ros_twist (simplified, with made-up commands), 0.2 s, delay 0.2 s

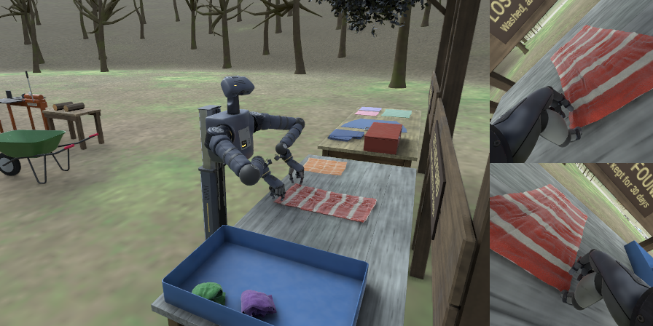R 359 -86 834, 5 0 -100, 100 -7 5, 21, tips 15 21 124, 15 72 126, 6 43 74, -10 40 66, -21 40 59. L 381 163 834, 4 0 -100, -100 7 -4, 21, tips 15 -21 124, 15 -72 126, 6 -43 74, -10 -40 66, -22 -39 60. Base. Camera 958 -1568 1616, -44 83 -34, 88 47 -2

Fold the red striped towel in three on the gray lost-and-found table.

right_twist: {linear: {x: 0.001, y: 0.001, z: -0.022}, angular: {x: 0.00, y: 0.00, z: 0.00}}
right_gripper: {position: 0.021}
right_thumb: {thumb_x: 0.000, thumb_y: 0.000, thumb_z: 0.000}
right_index: {index_x: 0.000, index_y: 0.000, index_z: 0.000}
right_middle: {middle_x: 0.000, middle_y: 0.000, middle_z: 0.000}
right_ring: {ring_x: 0.000, ring_y: 0.000, ring_z: 0.000}
right_little: {little_x: 0.000, little_y: 0.000, little_z: 0.000}
left_twist: {linear: {x: -0.002, y: 0.000, z: -0.022}, angular: {x: 0.00, y: 0.00, z: -0.05}}
left_gripper: {position: 0.021}
left_thumb: {thumb_x: 0.000, thumb_y: 0.000, thumb_z: 0.000}
left_index: {index_x: 0.000, index_y: 0.000, index_z: 0.000}
left_middle: {middle_x: 0.000, middle_y: 0.000, middle_z: 0.000}
left_ring: {ring_x: 0.000, ring_y: 0.000, ring_z: 0.000}
left_little: {little_x: 0.000, little_y: 0.000, little_z: 0.000}
cmd_vel: {linear: {x: 0.000, y: 0.000}, angular: {z: 0.00}}
